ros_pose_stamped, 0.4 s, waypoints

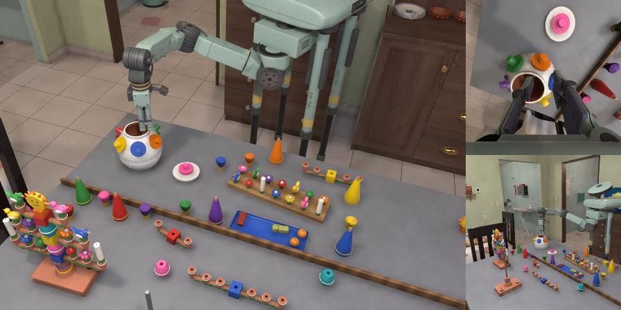R 743 -164 211, -2 -1 -100, 70 71 -2, 36. Base. Camera 1468 773 1085, -60 -45 -66, -63 78 3
pose: {position: {x: 0.7425, y: -0.1641, z: 0.2108}, orientation: {x: -0.380, y: -0.925, z: 0.008, w: 0.008}}
gripper: {position: 0.0355}
base: {forward: 0.0000, left: 0.0000, turn_left: 0.000}

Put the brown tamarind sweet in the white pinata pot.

pose: {position: {x: 0.7405, y: -0.0501, z: 0.2108}, orientation: {x: -0.591, y: -0.806, z: 0.020, w: 0.014}}
